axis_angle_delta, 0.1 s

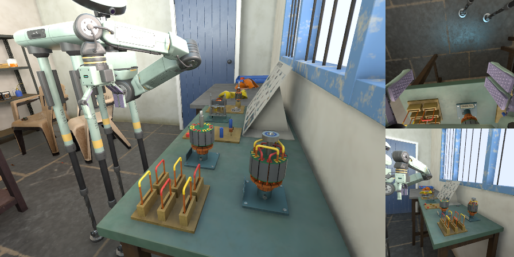R 398 -298 170, 0 0 -100, 0 100 0, 120. Base. Camera 913 -735 341, -40 84 -37, 91 41 -5

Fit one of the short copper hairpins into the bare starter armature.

stay
